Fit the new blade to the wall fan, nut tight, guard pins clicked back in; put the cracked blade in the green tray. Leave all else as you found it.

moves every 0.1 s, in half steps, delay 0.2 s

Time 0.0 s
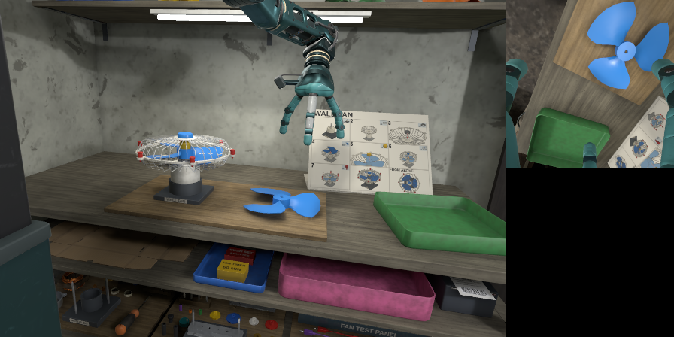C516 R536535449500600500522500597148t500416653i573542653m427542653e492458425

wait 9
R501498502
R501494512503506495500t500506500i495497500m505497500
R503488526503512489500t500512500i490494500m510494500
R504474545505518482500i490494500m510494500
R503466557508522477500t500509500i491495500m509495500
R501456564511526474500t500506500i491495500m509495500
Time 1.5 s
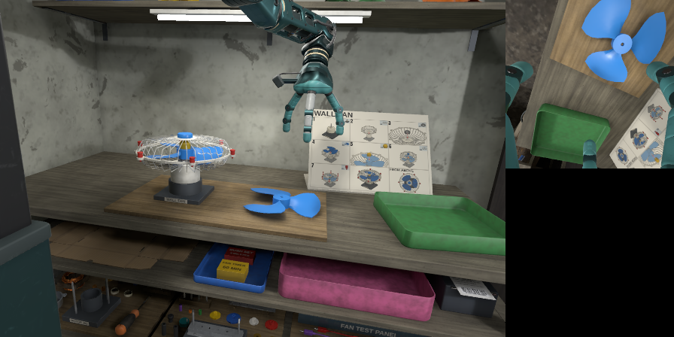C516 R536533453505600501528497596135t500424653i565538653m435538653e491458426

R495456564511530474500t500505500i491495500m509495500
R489452563510532476500t500505500i491495500m509495500
R482454561511532478500t500507500i491495500m509495500
R475460559511532480500t500508500i491495500m509495500
R467464555510532483500t500508500i490494500m510494500
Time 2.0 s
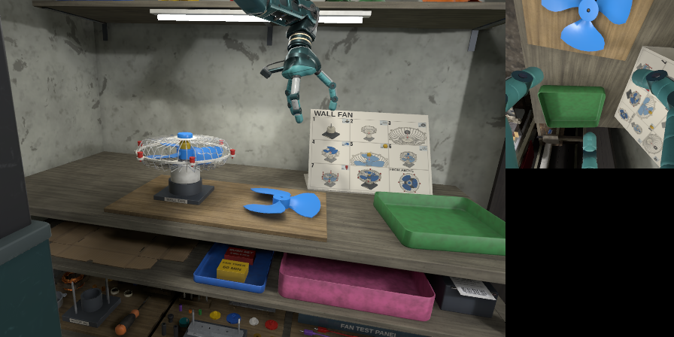C516 R536521469528596505549480585108t500434653i553530653m447530653e486451432

R458476549506534484500t500508500i490494500m510494500
R451488541504536486500t500508500i490494500m510494500
R442506529501538489500t500508500i490494500m510494500
R437518520497538490500t500508500i489494500m511494500
R432532511494538493500t500511500i489494500m511494500
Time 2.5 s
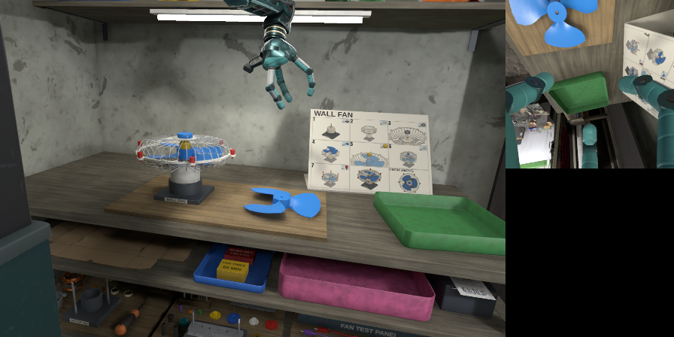C516 R526515482544590500569467564078t500447653i539522653m461522653e477447439

R430538501492538494500t500512500i489494500m511494500
R429542491490538494500t500512500i489493500m511493500
R430542486488538493500t500513499i489493499m511493499
R432540479486538494500t500513499i494497499m506497499
R438536478486534496500t500513500i495497500m505497500
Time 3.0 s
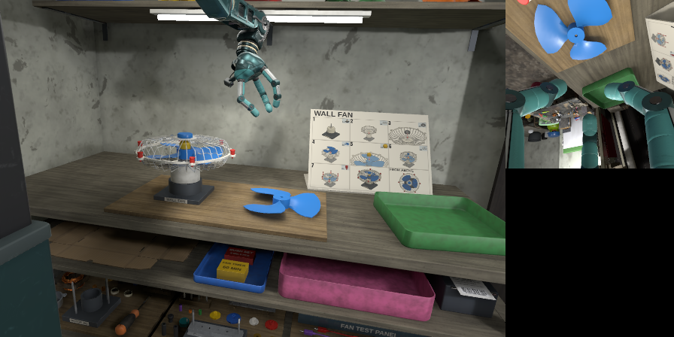C516 R508524482546586477585465540044t500463653i523513653m477513653e468451445

R456524485493526496500t500512500
R479512493t500502499i493496498m507496498
R496500499500504500500t500512494i481489490m519489490
Rt500502500i498499499m502499499
R502500499500500500500t500510497i492495495m508495495
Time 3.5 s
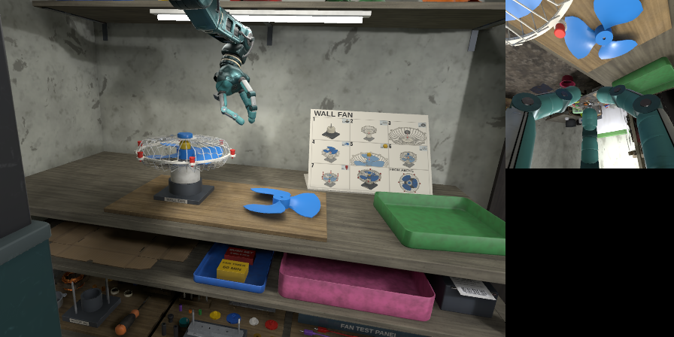C516 R496530478543582461590464523020t500478652i514508652m486508652e462457447

Rt500495503i509505504m491505504
Rt500498502
R499500502t500496503
R500502506503504497500
R501504510507510494500i502501501m498501501
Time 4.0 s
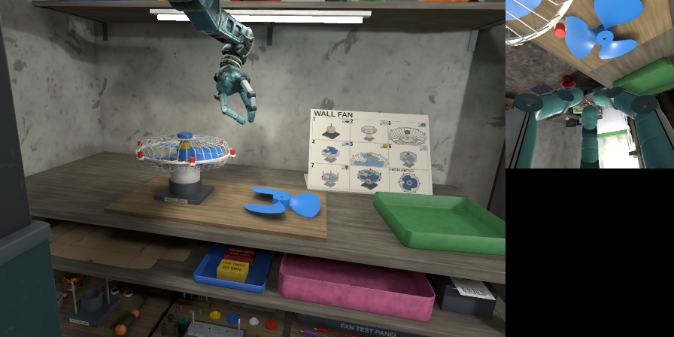C516 R496530478543582461590464523017t500481652i513508651m487508651e462458447

R502506514508514492500
R501510518512518490500
R498512523516524489500e497538497
R497510528518528489500e494550493
R493514527520532488500
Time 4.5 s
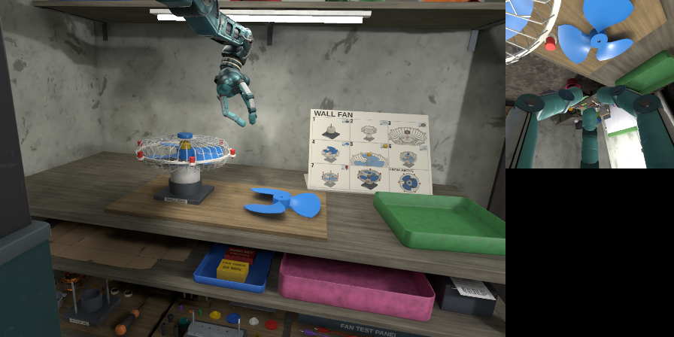C516 R497532482543582462590457509021t500481653i516509652m484509652e462461446

R492512529522536488500
R485510529524538489500
R481510528526540491500
R475512523528542494500
R470508521529544498500
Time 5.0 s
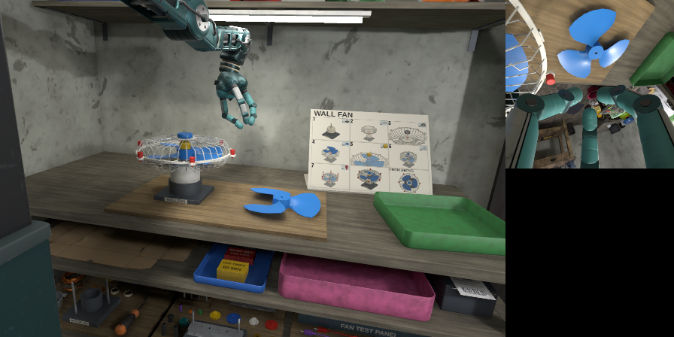C516 R494535489540585465582450472021t500481653i516509652m484509652e460474444

R466506518530544502500
R459502516528542505500
R456500512527540507500
R455496508528538511500
R454494507527536513500
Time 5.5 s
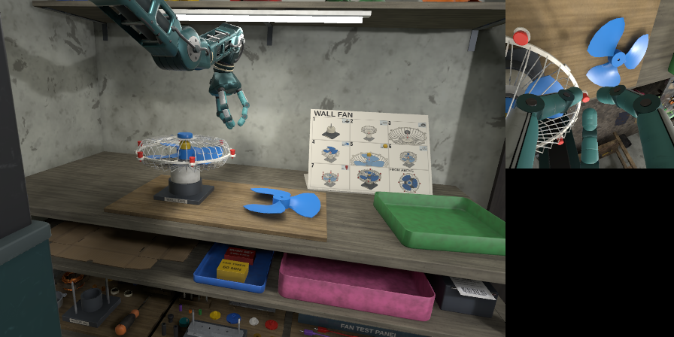C516 R484536494527593474563463432021t500481653i516509652m484509652e456490438

R455492502525532514500
R456490500521528515500
R460488499518524514500
R465488499516520512500
R468490496514516513500
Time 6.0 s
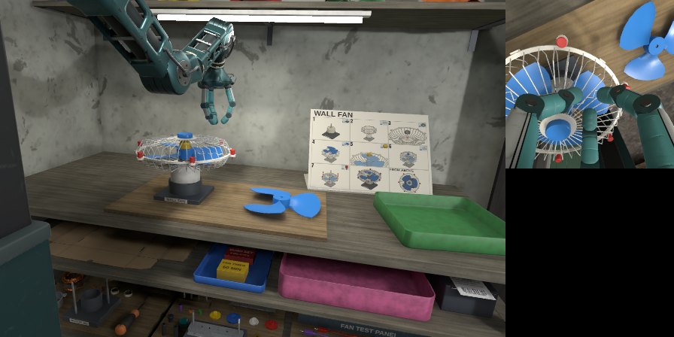C516 R472535496509599490542487410021t500481653i516509652m484509652e452503431

R476492496511512509500
R485494498506508507500
R491496498504504505500
hold
hold
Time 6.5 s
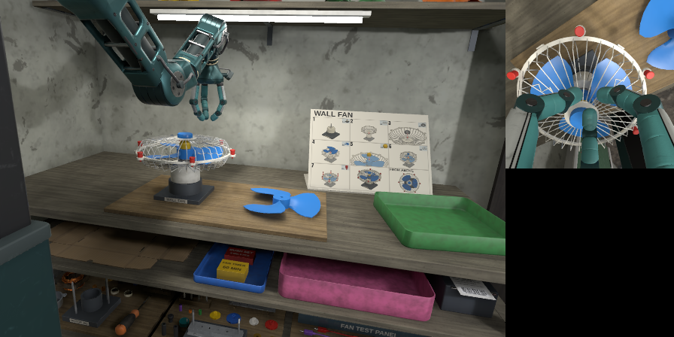C516 R465532496500600500531499405021t500481653i516509652m484509652e450508426

hold
R498500501
R496500501 B500500499
B500500497
R498500501 B500500496
R496500499 B500500495
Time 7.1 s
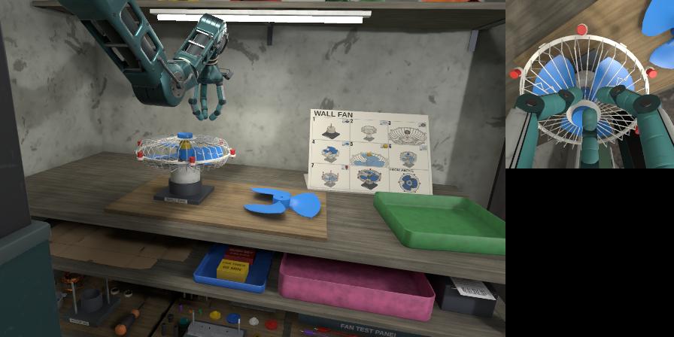C516 R465532496500600500531500405021t500481653i516509652m484509652e450509426

R494500500500498500500 B501500493
R490500501 B501500492
R488500503500498500500 B501500491
R485500505500496500500 B500500490
R482500503 B501500489
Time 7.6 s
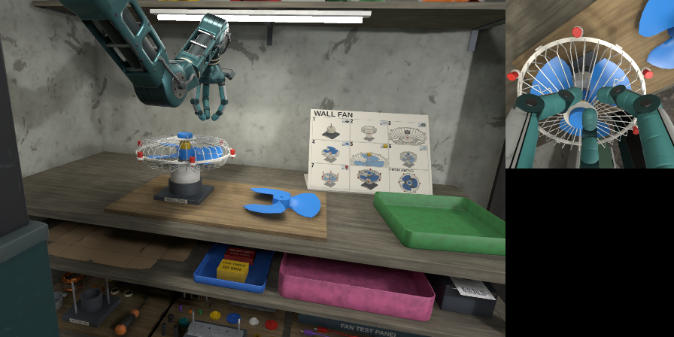C516 R466532495500600500530500405021t500481653i516509652m484509652e451509426

R480500502500496500500 B501500488
R478500503500496500500 B501500487
R475500506500494500500 B501500486
R473500507 B501500485
R472500506500494500500 B501500483
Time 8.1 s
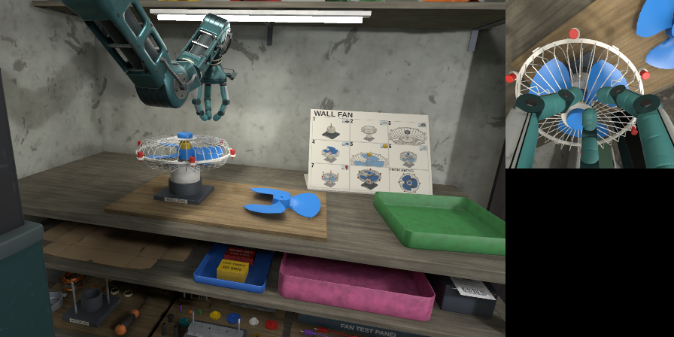C516 R468532495500600500529500404021t500481653i516509652m484509652e452509426

R470500505500494500500 B501500482
R468500506500494500500 B501500482
R464500508500494500500 B501500481
R461500510500492500500 B501500480
R460500509500492500500 B502500479
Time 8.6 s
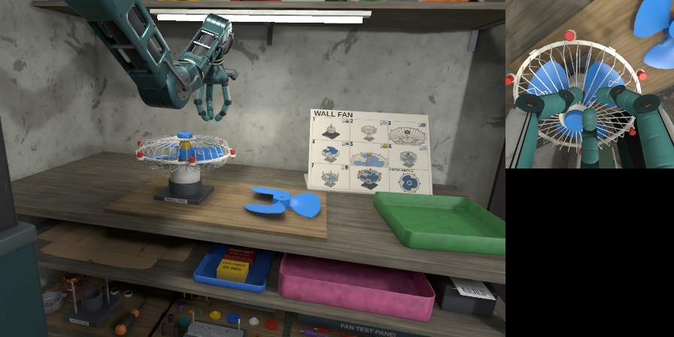C516 R469532494500600500528500404021t500481653i516509652m484509652e453510425

R460500509500492500500 B502500479
R459500511500492500500 B502500478
R456500510500492500500 B501500477
R455498509500492500500 B501500477
R455498508500490500500 B501500476
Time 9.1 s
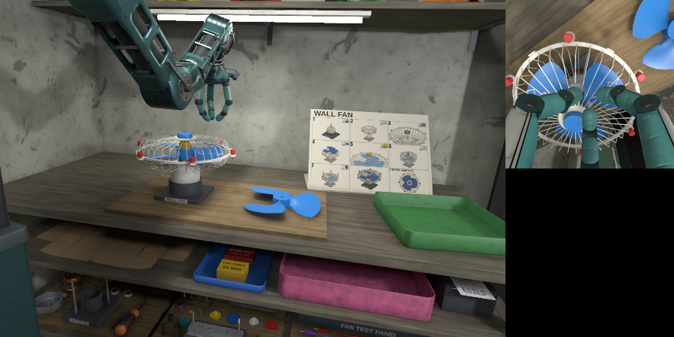C516 R470532494500600500528500404021t500481653i516509652m484509652e454510425

R453498510501490502500 B502500476
R451500512501492502500 B502500475
R452502513500492500500 B502500475
R451502512500490500500 B502500474
R449500509500490500500 B502500474
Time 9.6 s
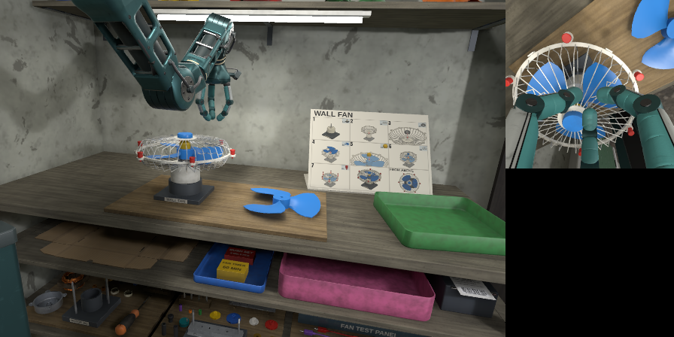C516 R471532494500600500527500404021t500481653i516509652m484509652e456511425

R447498512500490500500 B502500474
R448500513498490501500 B501500475
R447500512498488501500 B501500475
R446500511500488500500 B502500474
R446500512500490500500 B502500474
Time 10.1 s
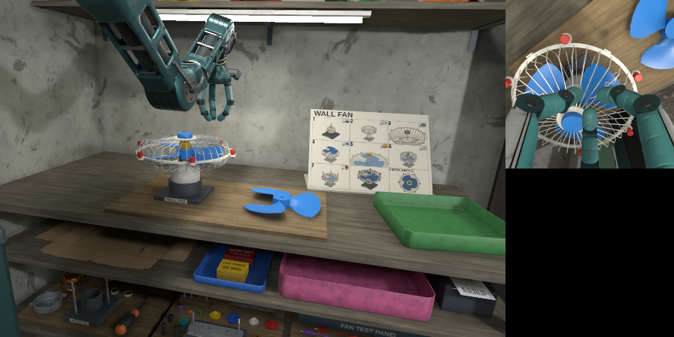C516 R471532494500600500527500404021t500481653i516509652m484509652e457511425

R449500514500490500500 B502500474
R448500513501490502500 B502500475
R448500511501490501500 B502500475
R447500511500490500500 B501500475
R447500512500490500500 B501500475
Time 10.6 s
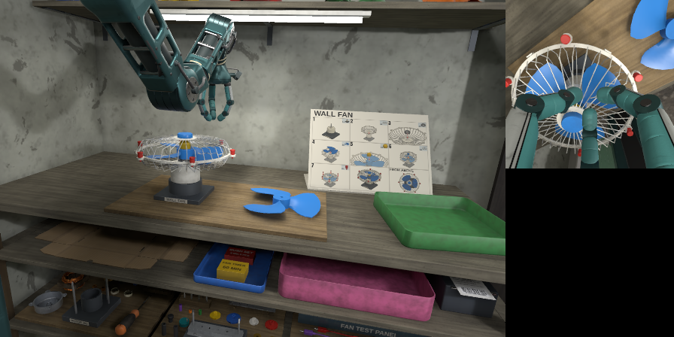C516 R471532494500600500527500404021t500481653i516509652m484509652e458511425

R449500511500490500500 B502500476
R451500511500490500500 B502500476
R452500513500490500500 B502500477
R453500514500492500500 B501500478
R453500512500492500500 B501500479
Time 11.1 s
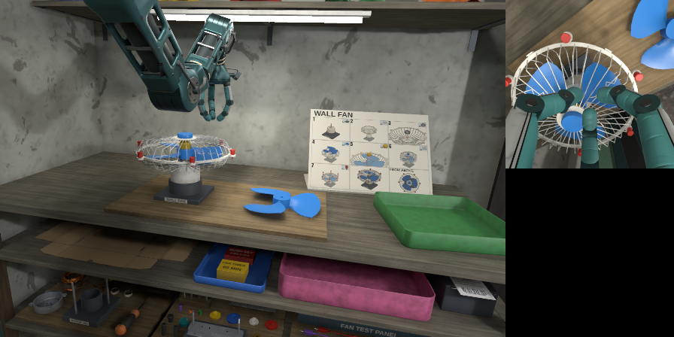C516 R471532494500600500527500404021t500481653i516509652m484509652e458511424

R453500510500490500500 B501500479
R454498509502490501500 B502500479
R457498509500492503500 B502500480
R460500510499492502500 B502500482
R460502510500492500500 B501500483
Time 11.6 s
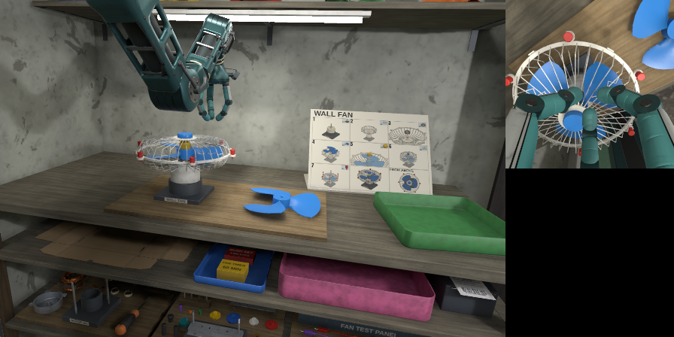C516 R470532494500600500528500404021t500481653i516509652m484509652e459511424

R461500509500492500500 B501500483
R463498508500494500500 B501500484
R465498508500494500500 B501500485
R468500508500494500500 B501500486
R471500507500494500500 B501500487
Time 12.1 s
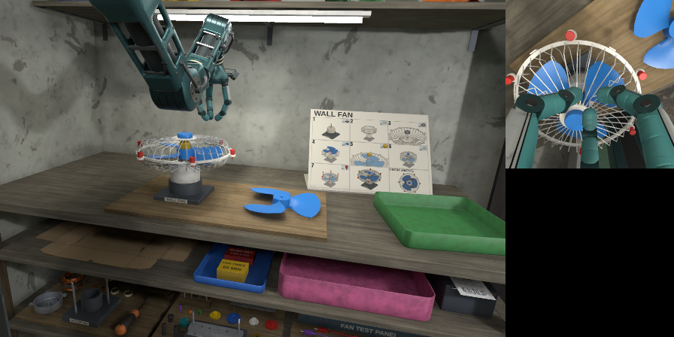C516 R469532494500600500528500404021t500481653i516509652m484509652e459511424

R472500506500494500500 B501500489
R472500506500494500500 B500500490
R475500506 B500500491
R479498504502496501500 B501500492
R482498503502496501500 B501500493
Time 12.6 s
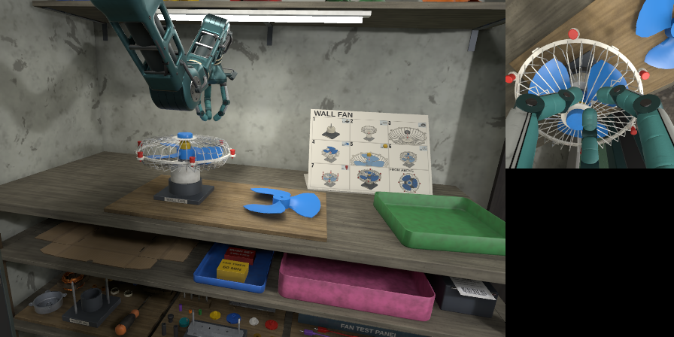C516 R467532495500600500529500404021t500481653i516509652m484509652e459510424

R484500504500496500500 B500500494
R486502504 B500500496
R487500502500498500500 B500500497
R489500503500498500500
R492500502
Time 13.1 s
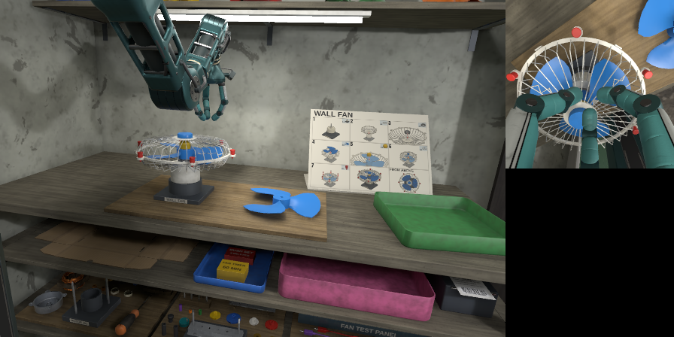C516 R466532495500600500530500405021t500481653i516509652m484509652e459510424

R495500501500498500500
R497500501
hold
hold
hold
R500502500e499496497
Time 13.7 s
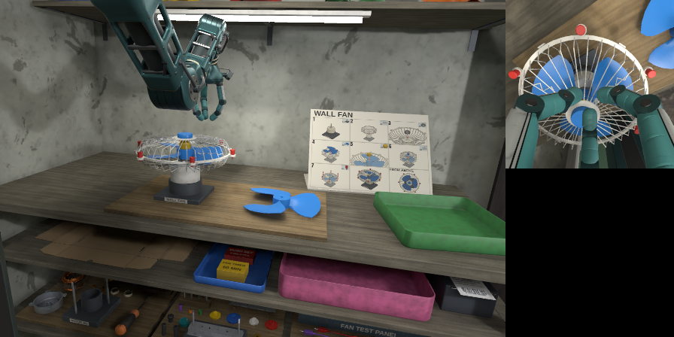C516 R465532496500600500531500405021t500481653i516509652m484509652e458510424

Re498490492
Re497484489
Re498480487
Re496478486
Re498478487
R500500500e497480489
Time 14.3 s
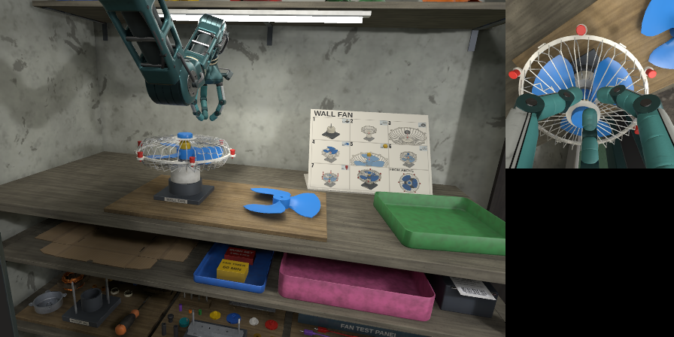C516 R465532496500600500531500405021t500481653i516509652m484509652e458507423

R501498498e498486492
R500498500
hold
hold
hold
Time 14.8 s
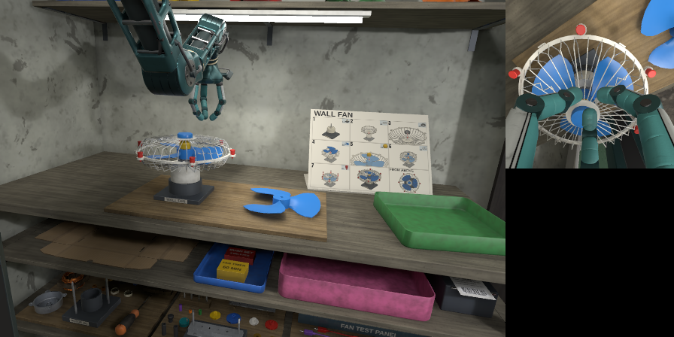C516 R465532495500600500531500405021t500481653i516509652m484509652e457503420

hold
E505500
E525499
E556498
E591497
E618496
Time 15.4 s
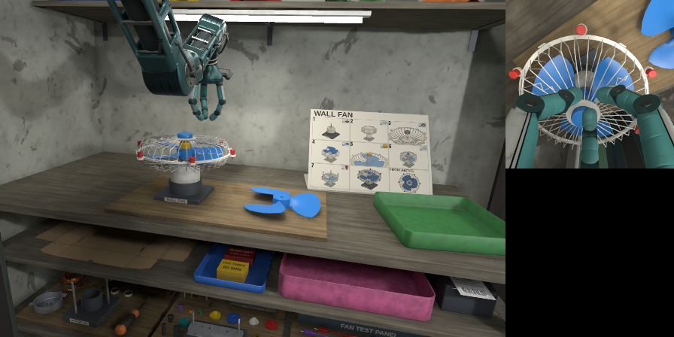C516 R465532496500600500531500405021t500481653i516509652m484509652e457503421

E631495
E628495
E610496
E577498
hold
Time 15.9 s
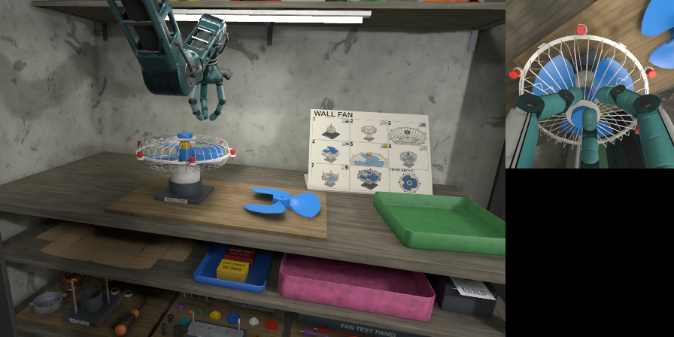C516 R465532496500600500531500405021t500481653i516509652m484509652e457503421

hold
hold
hold
hold
hold
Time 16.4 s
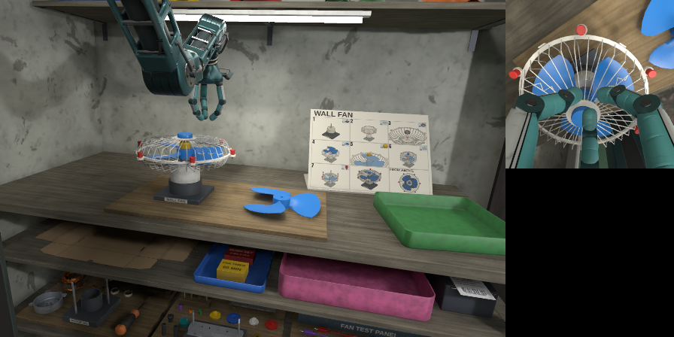C516 R465532496500600500531500405021t500481653i516509652m484509652e457503421

hold
R511510514
R523524534
R535536556
R541546567
R540552562
R531554545
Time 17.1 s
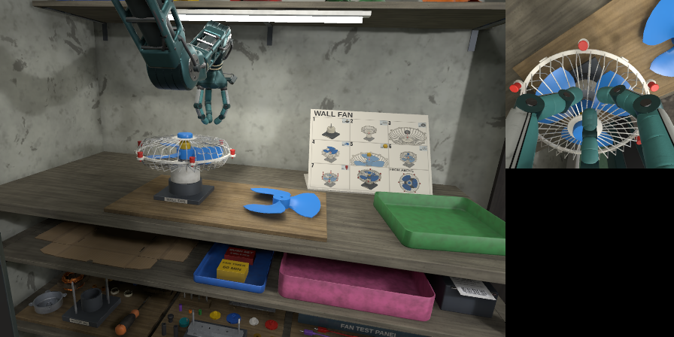C516 R469537502500600499531499405021t500481653i516509652m484509652e459499425

R517552523
R505546507
R500534500
R500520500
R500510502
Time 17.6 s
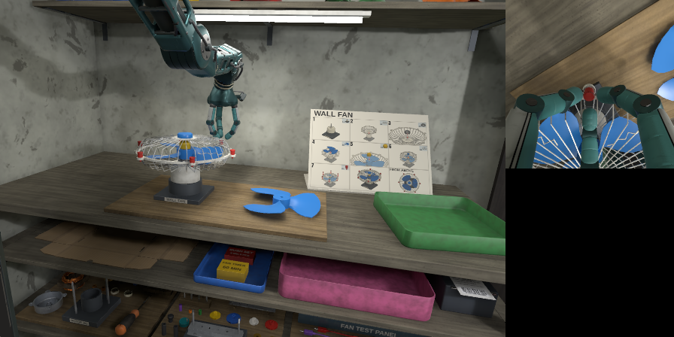C516 R475550512500600499531499405021t500481653i516509652m484509652e463489432

hold
hold
hold
Rt500503500i498499500m502499500
Rt500506500i496498500m504497500
hold
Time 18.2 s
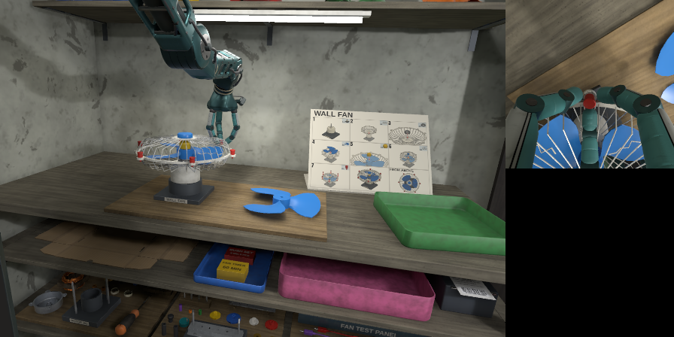C516 R475553512500600500531500405021t500481653i516509652m484509652e463489432

R500500500t500506500i496497500m505497500
Rt500500499i495497500m505497500
Rt500502499i499499499m502499499
R500502498t500510495i489494494m512493493
Rt500519490i480489486m520488485
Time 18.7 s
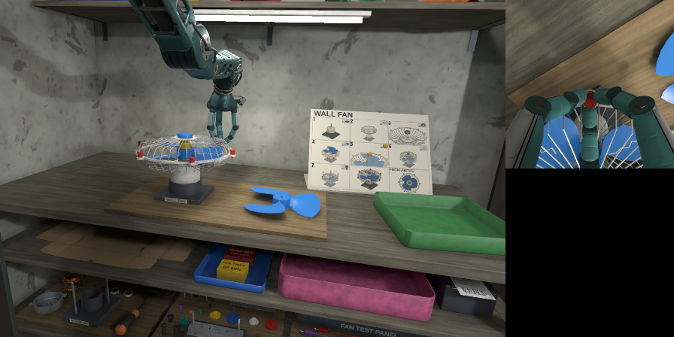C516 R475553512500600500531500405012t500486653i512507653m487507654e463489432

R500500500t500523486i474485480m526485480
R500490500t500522487
R500480500t500521488i475485482
R500472500
R500468500
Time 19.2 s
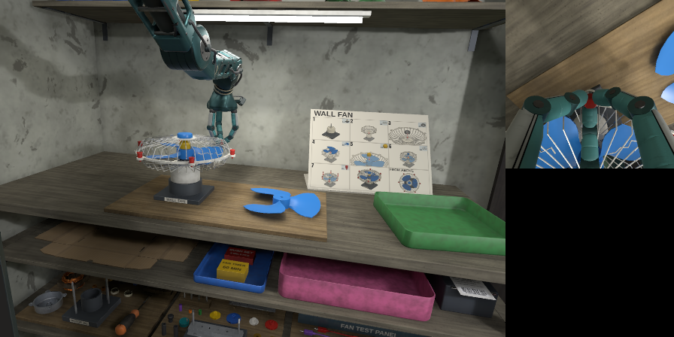C516 R475553512500600500531500405009t500488652i511506652m489507652e463490432

R499478496
hold
R500502500
hold
R500498500
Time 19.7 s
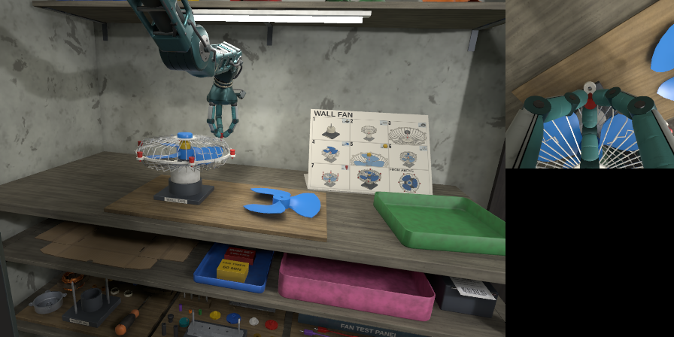C516 R475548512500600500531500405009t500488652i511506652m489507652e463490431

R495482495
R489468486498498502500
R469472465497498505500
R453488446493500505500
R446500439493500505500
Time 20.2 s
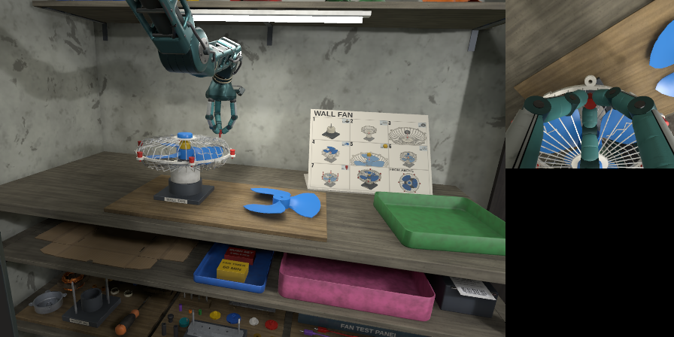C516 R473544510499600500532500405009t500488652i511506652m489507652e462491431

R451502446493500505500
R464504460495500505500
R477506474
R484506483
R490506488
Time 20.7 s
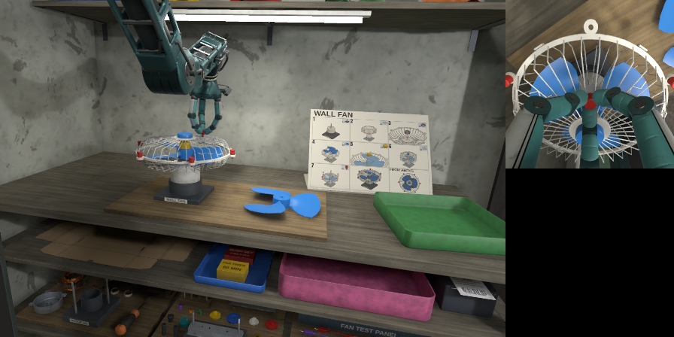C516 R462543498495600495532497405008t500488652i511506652m489507652e457502421

R493504493
hold
hold
hold
R502500500t500511495i486492492m514492492
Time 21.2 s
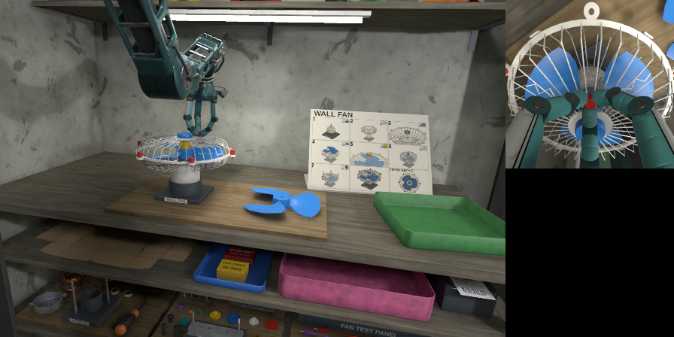C516 R459544495495600495532497405008t500488652i511506652m489507652e455504419

Rt500499500i499500500m501500500
Ri501500500m499500500
Rt500499500i501501500m499501500
Rt500499499i501501499m499501499
Rt500498499i502501499m498501499
Rt500493500i506503500m494503500
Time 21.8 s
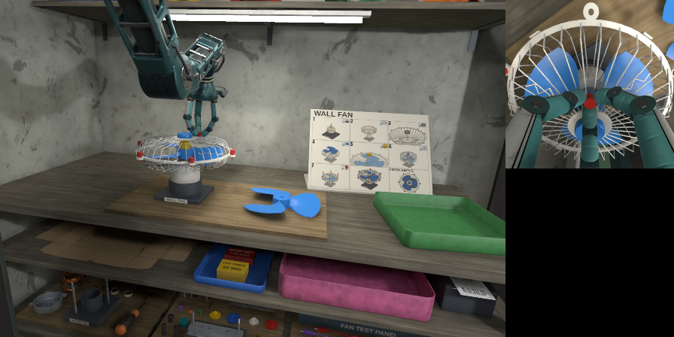C516 R460544495495600495532497405013t500486653i513508653m487508653e456504419

Rt500493500
Ri504502501m496502501
hold
hold
Rm498501501
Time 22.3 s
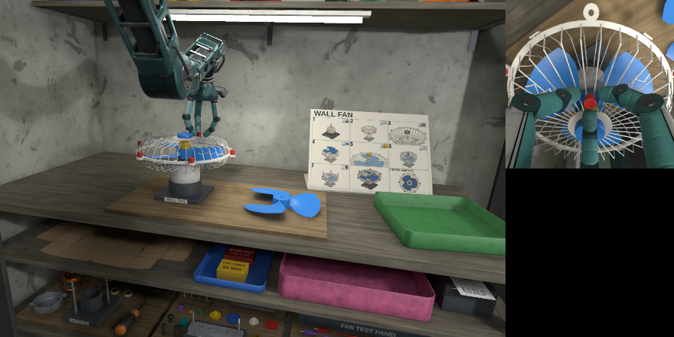C516 R460544495495600495532497405026t500478652i519511653m483510652e456504419

hold
Rm497501501
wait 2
R498482500t500502501i498499500m500500501
R496466503t500502499i496498498m503498499
R482470522502500498500t500509496i487493494m512493494
R463488544504500497500t500516492i479488488m521488488
R447504565504500497500t500501500i499500500m501499499
R439512575503500495500t500502500i498499499m503498499
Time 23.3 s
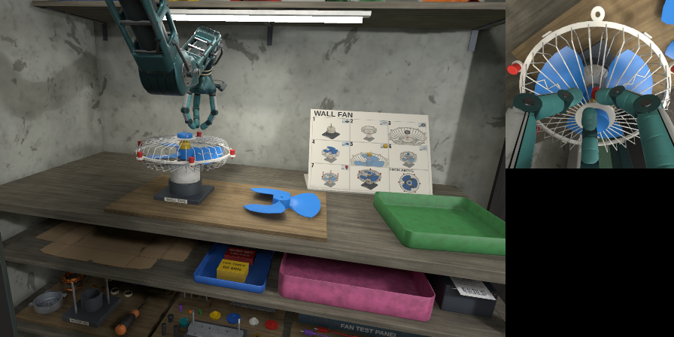C516 R457540498495600495532497405012t500484650i511507650m488507650e455503421

R437516577505500495500t500491505i510506505m490506505
R440518572507500495500
R454528556t500495503
R470538536506500497500
R487542517
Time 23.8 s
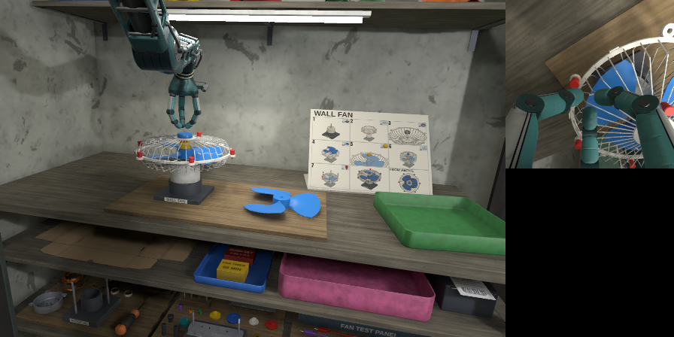C516 R442543516499600498532499405018t500482652i514508651m486508651e447491433

R497538507
R500528502
R500518500
R500510500
hold
